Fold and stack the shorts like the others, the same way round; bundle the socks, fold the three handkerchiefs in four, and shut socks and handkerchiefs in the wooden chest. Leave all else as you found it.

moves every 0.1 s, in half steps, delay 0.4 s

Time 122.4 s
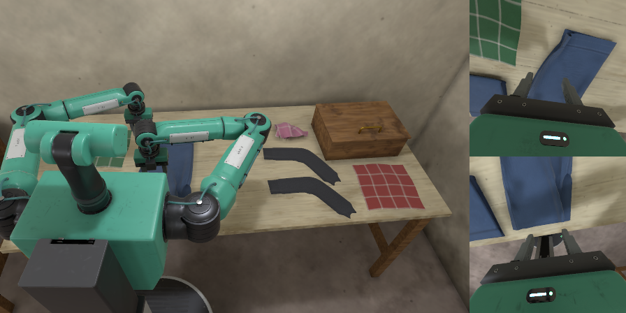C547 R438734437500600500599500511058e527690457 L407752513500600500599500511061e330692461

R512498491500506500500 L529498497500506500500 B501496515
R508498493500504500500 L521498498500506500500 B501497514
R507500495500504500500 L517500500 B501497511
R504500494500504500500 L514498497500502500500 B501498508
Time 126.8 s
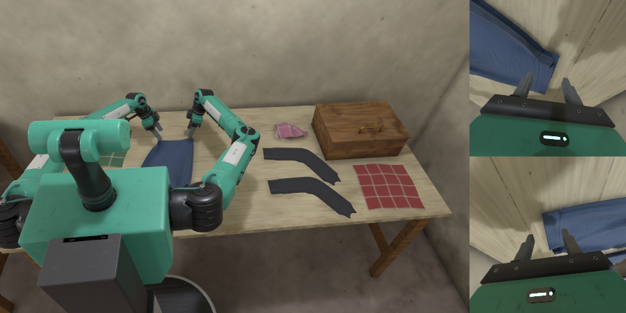C547 R455775541464592489512493401058e520714466 L420775537538593498489507599061e354712457

hold
hold
R499498498
hold
R500506494 L499506496
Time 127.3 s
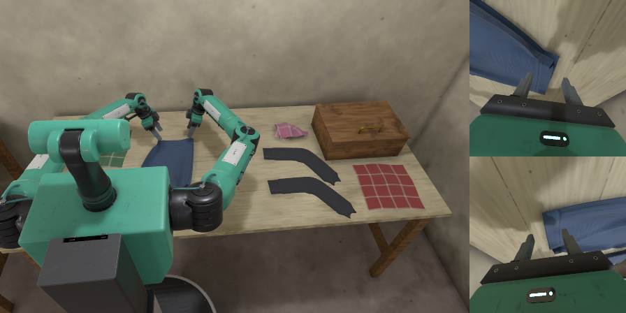C547 R454775542464592489512493401058e519714466 L419775537538593498489507599061e354712457

R499520487 L497520497
R499530485 L497530499
R499532485 L499532498
R499530487 L499528496
R499524492 L499524496
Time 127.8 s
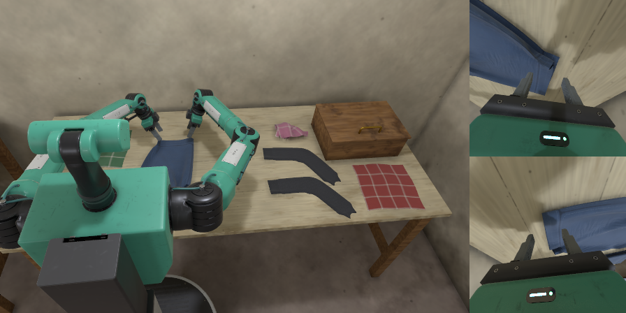C547 R454776541464593489512493401058e519714466 L419777537538593498489507599061e354712457

R498520494 L499520496
R499518496 L499518496
R499516496 L497514497
R499514496 L499512496
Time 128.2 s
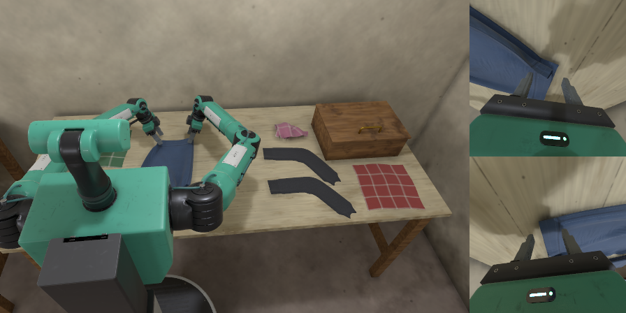C547 R455783539464592489512493401058e520718464 L419784537538593498489507599061e357715457

R499512498 L499512496
R499510498 L499510496
R499506496 L499506496
hold
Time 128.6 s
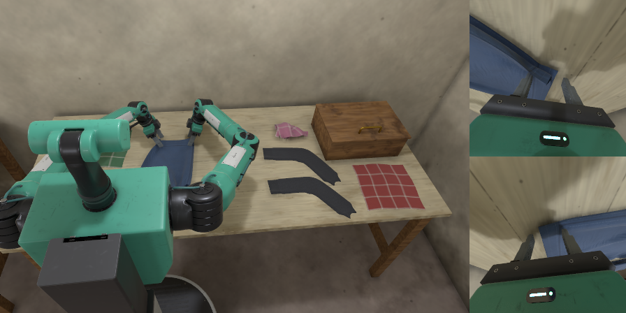C547 R454788539464592489512493401058e519720464 L419788538538593498489507599061e359717456

hold
hold
R498500494500500500494 L498502490500498500491
R499502492500500500487 L499502487500498500484
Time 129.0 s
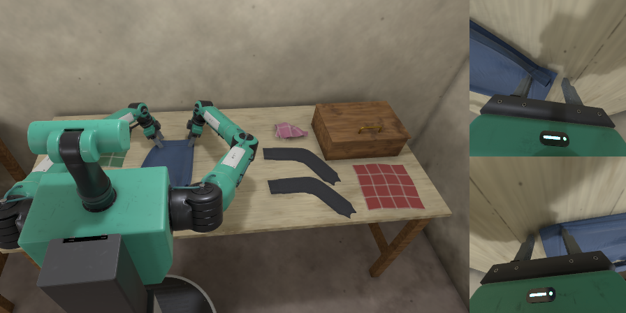C547 R454790538464592489512493401058e519721464 L419789538538593498489507599061e360718456

R500502489 L499502487
R500502489502500499492 L498504490500500500492
R500502489 L499504487
R501504491500500500492 L499504487502500499492
R500502489 L498504488
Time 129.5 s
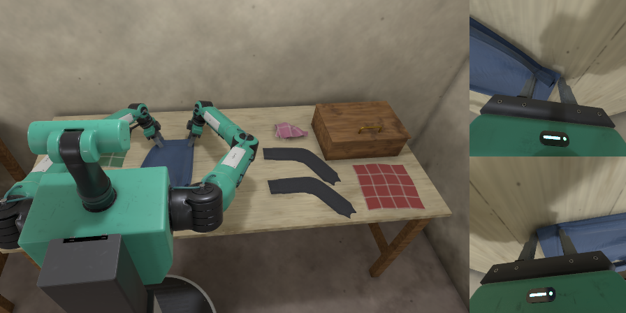C547 R454790538464592489512492401045e519721464 L419789536538593498488507599045e358719456

R499504492500500500493 L498506490500500500493
R499504492
R501504491502500499492 L499506492500500500492
R501504491 L498506490
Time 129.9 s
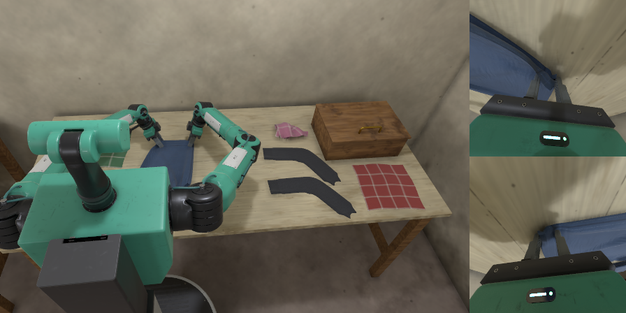C547 R455790536464592489512493401029e521721463 L419789534538592498488507599030e355719455

R500506494500500500493 L497506493500500500494
R500506494 L499506492
R502506493500500500495 L499506492501500502494
R501506491499500498495 L497506493501500502494
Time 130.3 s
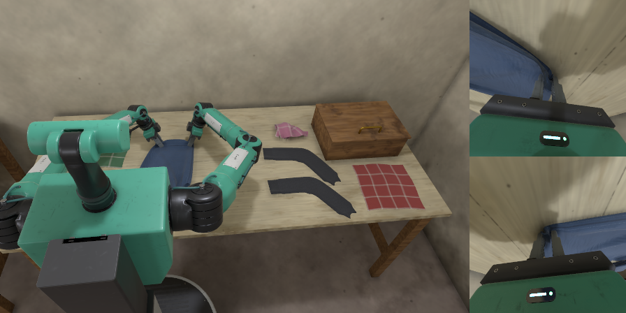C547 R455789535463592489512493401015e523721462 L420789533539592498488507599015e354719455

R501506491499500498495 L497506493500500500495
R502500493500500500495 L497502493500500500495
R502494493 L498496494499500503495
R500486494 L498488494
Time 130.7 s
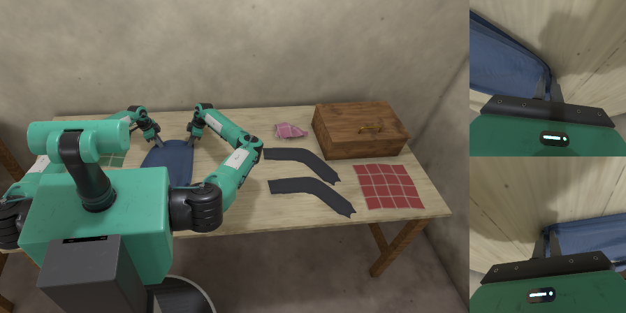C547 R455789534463592489512493401009e524721462 L420789532539592498488507599010e352720455

R500478494 L497480493500500500500
R499472492 L496474491
R499468492 L498468490
R499466492 L498464490
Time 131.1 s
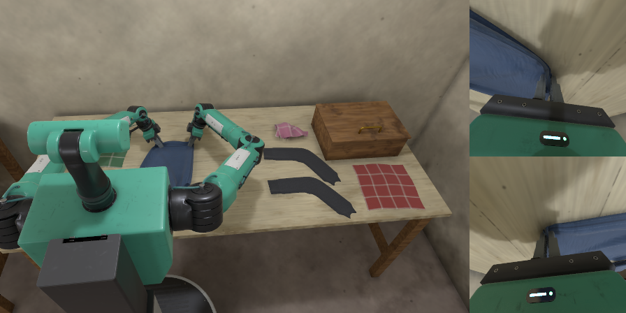C547 R455789533463592489512493401005e525721461 L420789532538592498488507599009e351719455

R499464492 L498462490
R501460491 L500460489
R501458491 L499460487
R499472492 L498472490
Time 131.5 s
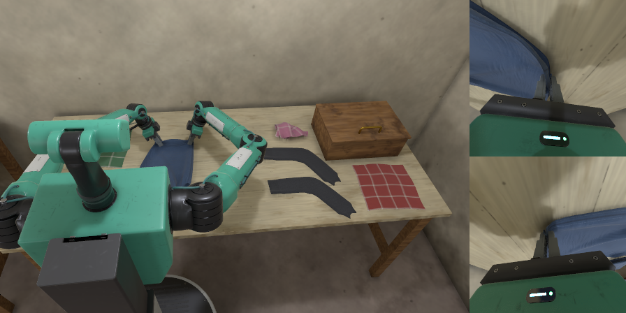C547 R455783532463592489512493401005e528718461 L420783530538592498488507599009e347716455

hold
L497498499
hold
hold
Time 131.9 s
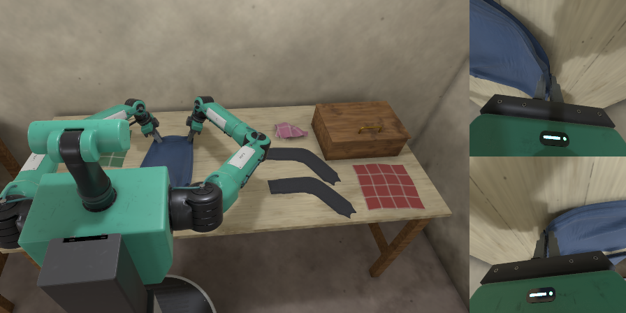C547 R455776531463592489512493401005e530716461 L420777529538592498488507599009e344714455

R500472483 L499470481
R502448467 L500446468
R503438458e532472490 L501436459
R503444458 L503438458
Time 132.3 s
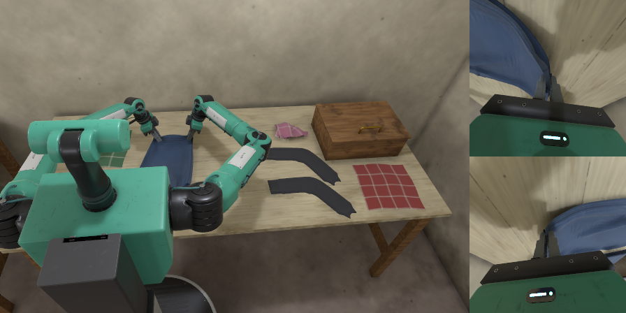C547 R455775531463592489512493401005e530715461 L420775528538592498488507599009e344713456

R504448460 L501442459
R503452458 L499448460
R503454456 L501452459
R503456456 L501454457
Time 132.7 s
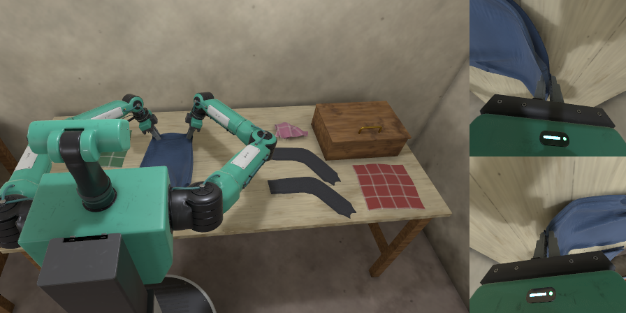C547 R456767525463592490512494401005e536712459 L421767523538592498488507599009e338709455

R503460458502500499500 L503456456503500501500
R503464458504500500500 L503462456505500502500
R504466455506500500500 L502464454506502500500
R504466454506500500500 L500464455506502500500
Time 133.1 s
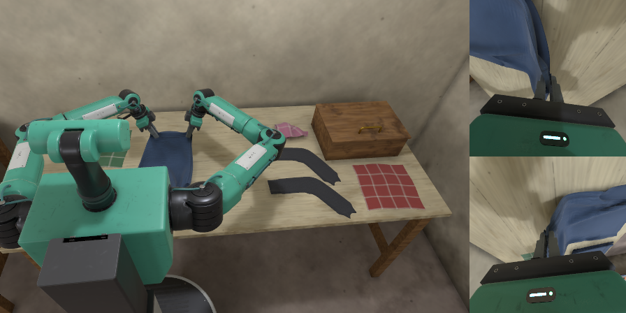C547 R457757516463592490512494401005e543707455 L421756514538592498488507599009e331704454

R502468454504500500500 L501466452506500500500
R502470454504500500500 L501468452507500502500
R504472454506500500500 L501472452507500502500
R504474454506500500500 L502474450504500500500
